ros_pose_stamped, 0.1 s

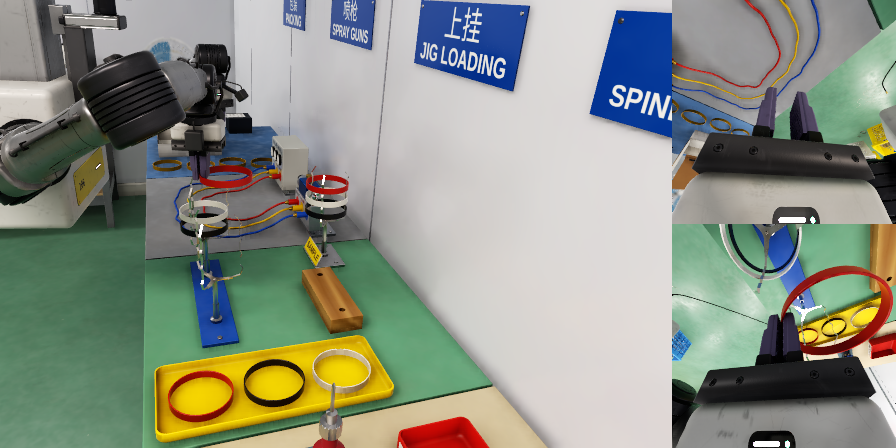R 341 -133 288, 1 -1 -100, 99 -12 1, 4. L 340 260 289, 0 -1 -100, -77 -64 0, 20. Camera 447 -1135 623, 16 90 -41, 99 -15 6
right_pose: {position: {x: 0.3412, y: -0.1332, z: 0.2877}, orientation: {x: 0.749, y: 0.663, z: 0.002, w: 0.007}}
right_gripper: {position: 0.0042}
left_pose: {position: {x: 0.3400, y: 0.2599, z: 0.2887}, orientation: {x: 0.906, y: -0.424, z: 0.002, w: 0.003}}
left_gripper: {position: 0.0203}

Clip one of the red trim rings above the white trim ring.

right_pose: {position: {x: 0.3081, y: -0.0893, z: 0.2787}, orientation: {x: 0.707, y: 0.707, z: 0.002, w: -0.002}}
right_gripper: {position: 0.0003}
left_pose: {position: {x: 0.3403, y: 0.2601, z: 0.2890}, orientation: {x: 0.906, y: -0.424, z: 0.002, w: 0.003}}
